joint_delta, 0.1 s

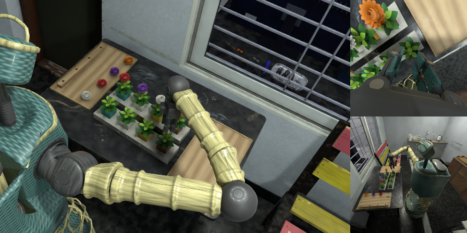R joints 137 73 51 133 104 86 -73, 515 -339 198, 0 1 -100, -80 -61 -1, 32. Torso joints 533. Base. Camera -382 -664 1428, 60 20 -77, 48 -86 15

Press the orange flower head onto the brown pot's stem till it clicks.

R515452522471549505508500 B500500500
